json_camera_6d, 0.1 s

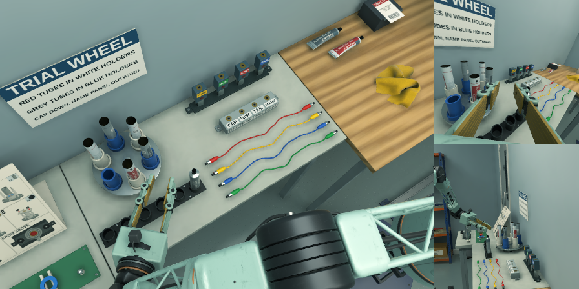R -161 116 1044, 13 -73 67, 99 16 -2, 44. Base. Camera 2099, 4 -39 -92
{"arm": {"position": [-0.161, 0.116, 1.044], "rotation": [0.092, -0.662, -0.744, 0.987, 0.162, -0.022], "gripper": 0.044}, "base": [0.000, 0.000, 0.000]}

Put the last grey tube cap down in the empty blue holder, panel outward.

{"arm": {"position": [-0.119, 0.142, 1.090], "rotation": [0.087, -0.554, -0.828, 0.953, 0.288, -0.093], "gripper": 0.044}, "base": [0.000, 0.000, 0.000]}
